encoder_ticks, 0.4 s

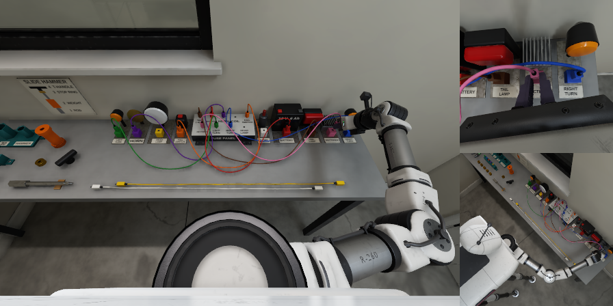R joints 83 76 -83 69 -90 59 150, 781 -450 872, 57 9 -82, 18 -98 1, 13. Torso joints 664. Base. Head 0 55. Camera 242 0 1445, 57 0 -82, 0 -100 0
2995,2908,1099,2832,1027,2722,3755,13,664,0,0,2048,2048,2673

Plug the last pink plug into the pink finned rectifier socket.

2994,2901,1094,2830,1023,2717,3750,0,664,0,0,2048,2047,2673
